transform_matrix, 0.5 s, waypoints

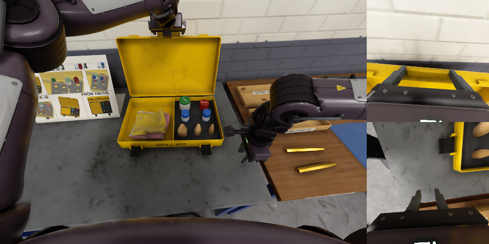R 348 -214 111, 0 0 -100, 100 1 0, 34. L 812 61 345, 82 3 -57, 3 -100 0, 110. Base. Head 0 52. Camera 132 -2 580, 62 0 -79, 0 -100 0
right matrix: -0.011 1.000 0.000 0.348 1.000 0.011 -0.002 -0.214 -0.002 0.000 -1.000 0.111; gripper: 0.034
left matrix: 0.573 0.033 0.819 0.812 0.018 -0.999 0.028 0.061 0.820 -0.001 -0.573 0.345; gripper: 0.110
base: 0.000 0.000 0.000
head: 0.000 0.899

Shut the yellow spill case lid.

right matrix: -0.011 1.000 0.000 0.348 1.000 0.011 -0.003 -0.214 -0.003 0.000 -1.000 0.111
left matrix: 0.573 0.033 0.819 0.812 0.018 -0.999 0.028 0.061 0.819 -0.001 -0.573 0.344; gripper: 0.107
head: 0.005 0.897
